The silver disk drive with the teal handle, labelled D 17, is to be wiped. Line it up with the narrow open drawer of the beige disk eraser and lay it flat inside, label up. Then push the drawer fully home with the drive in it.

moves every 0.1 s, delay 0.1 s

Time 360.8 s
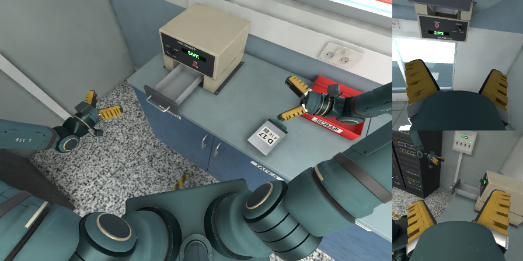C562 R569610338405507532527464589087e596532286 L418626350549507587414494550087e385547273

hold
R503505502501500495500
R508514504501499488500
R511519506501499484500
R512521506502499483500
R512521506502498482500
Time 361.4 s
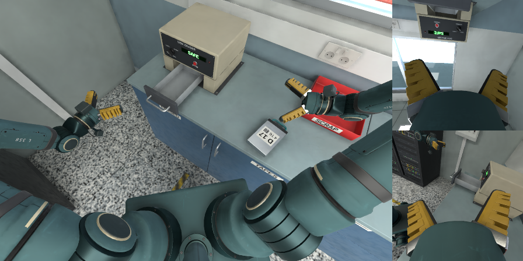C562 R573616340408524531519458589087e596532287 L418626350549507587414494550087e385547273

R511520506501497482500
R511520507501497482500
R512521506501497483500
R512521506501497483500
R512520506501496482500
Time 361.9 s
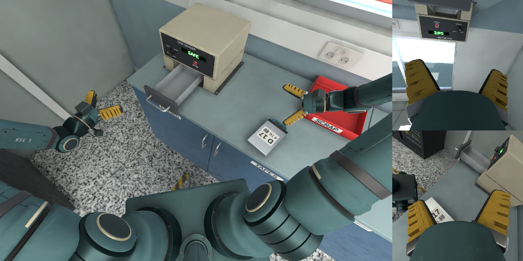C562 R580628343419552526499453588087e594532289 L418626350549507587414494550087e385547273

R511520506501496482500
R511520506500496483500
R512521506500495482500
R511520506500495483500
R511520506499494483500
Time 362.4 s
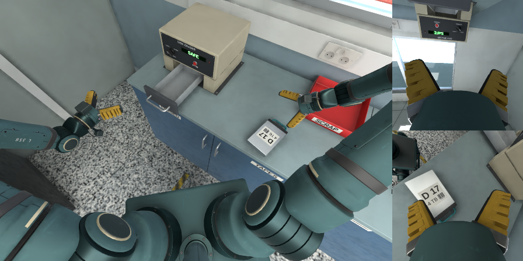C562 R586639347438576521475456586087e592533293 L418626350549507587413494550087e384547273

R512520506499494483500
R512521506499494483500
R511521506498494483500
R511520506498494484500
R511520506497493484500
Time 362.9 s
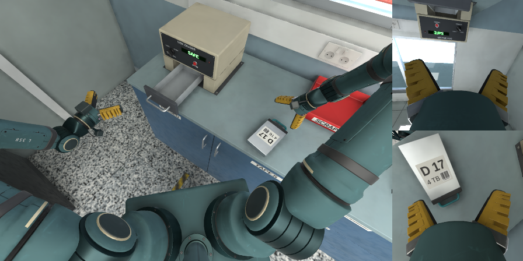C562 R592649350460591513455468583087e589536300 L418626350549507587413494550087e384547273

R512520506497493483500
R512520506497493484500
R511520506496493484500
R511520506496493484500
R509515505497495487500
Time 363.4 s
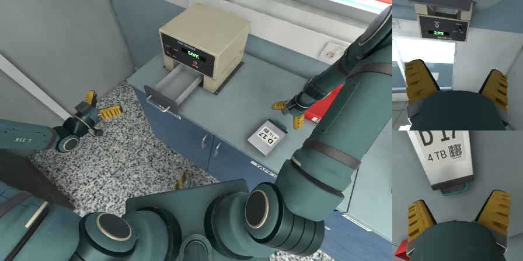C562 R599662354491600503436492576087e581541312 L418626350549507587413494550087e384547273

R505508503498497493500
R502503501499499497500
hold
hold
R500501500
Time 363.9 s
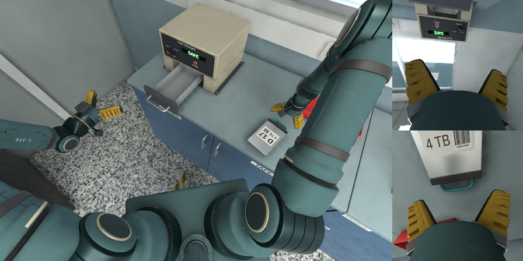C562 R601665355500600500433500574087e576544318 L418626350549507587413494550087e385547273

R501511500
R502521501500499500497
R502524500
R500521499500500500496
R498516498
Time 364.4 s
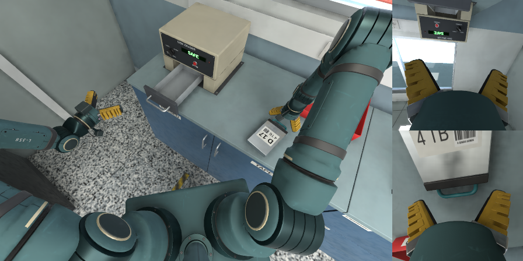C562 R602674354500600500432500574084e578550321 L418626350549507587414494550087e384547272

R496512497
R497507498
hold
hold
R500500500500500500475
R500500500
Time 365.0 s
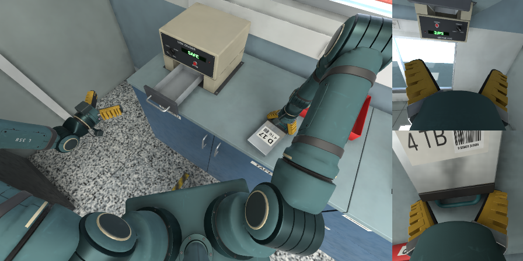C562 R601678354500600500432500574083e579553323 L418626350549507587414494550087e385547273

hold
hold
hold
hold
hold
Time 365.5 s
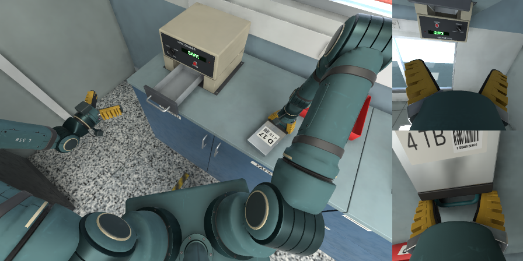C562 R601678354500600500432500574069e579553323 L418626350549507587414494550087e385547273

hold
R493501506500492500500
R487501513500484500500
R483502516500481500500
R482503515500481500500
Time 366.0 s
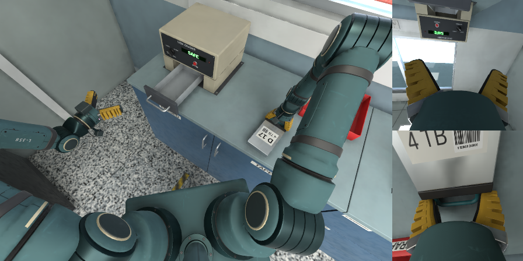C562 R597678357500600500422500563069e577554324 L418626350549507587414494550087e385547273

R481503514500481500500
R480503513500481500500
R480503512500482500500
R479503511500482501500
R478503511500482501500
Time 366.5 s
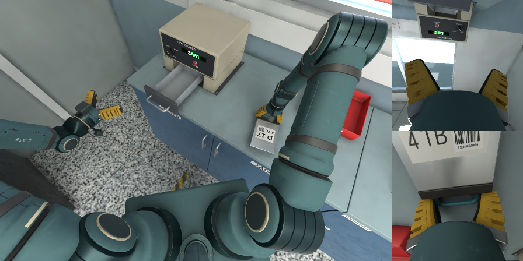C562 R588678364501600500405501532069e573554326 L418626350549507587413494550087e385547273

R478504510500481500500
R477504510500481500500
R476504509500481501500 L502501501500501501500
R476504507500481501500 L511506500502503506500
R477504505500481500500 L520511500504506511496
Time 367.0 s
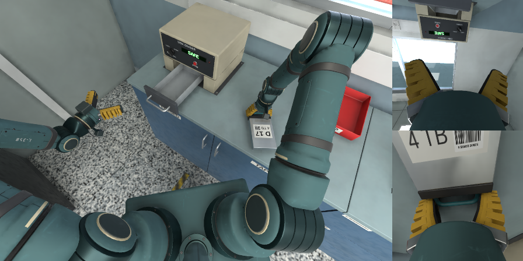C562 R576678369501600500400501497069e568555329 L419627351550507586414492551087e385547273

R475504505500482501500 L524514500505507513500
R474504504500482501500 L524514500506507514494
R474504503500481501500 L524514499506508514500
R474504502500481501500 L524513499506508513500
R473504501500482500500 L524513500506508512500
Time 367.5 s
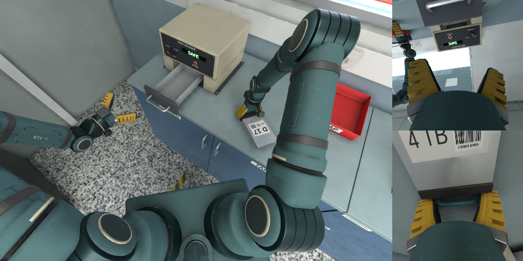C562 R563678372500600500407500463069e563555330 L431634350559512580427466559081e386551280

R472504500500482500500 L524514500506508513496
R472504499500482501500 L523514500507508513500
R472504497500481501500 L524513499507508512497
R472504496500481501500 L524513499507508512500
R471504495499482500500 L523513500507508512500
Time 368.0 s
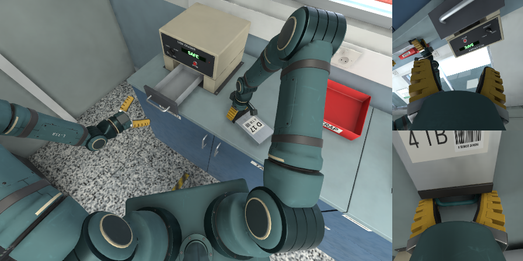C562 R551678372500600501423501436069e556554331 L444641349567516573445445563076e388556288

R471504493499482500500 L522513500507509511500
R471504492500481501500 L522513500508509511496
R472504490500482501500 L523513499508508511500
R473504488499482500500 L524513499508509511497
R474504486499482500500 L523513499508509511500
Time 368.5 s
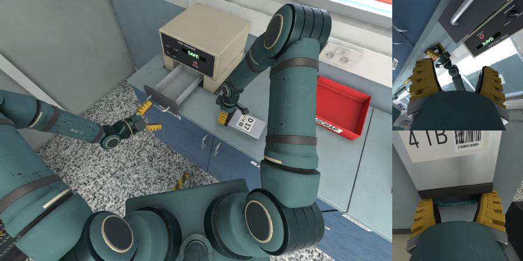C562 R535678367500600501453501412069e549553332 L458649349574522563472424559071e392561296

R474504484499482501500 L523513500509509510497
R476504482499481501500 L523513500509509510500
R478504480499481500500 L522513499509509510497
R481504478499481500500 L522513499509509510500
R483504477499482500500 L523513499509509510497
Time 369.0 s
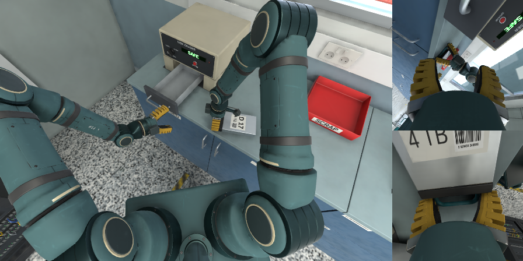C562 R523678359501600501487501401069e541551331 L470656348580526554498412547067e399566304

R487504476499482501500 L523513499509510509500
R490504476499482500500 L522513499510510509497
R494504476499482500500 L522513500510509509500
R496504475499481500500 L523512500510510509497
R500504475499481500500 L523512499510510508500
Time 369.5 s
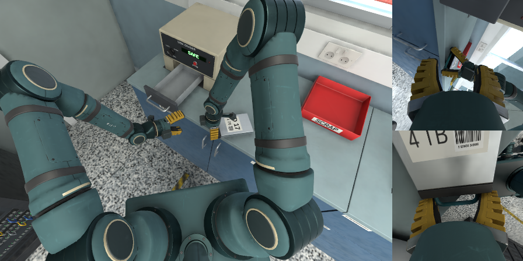C562 R517678348500600501518501402069e533548329 L482662348584531545519406529063e408571312

R502504476499483500514 L521512499509509507500
R502504484499490500500 L512507499505505504500
L504502500502502502500
hold
hold
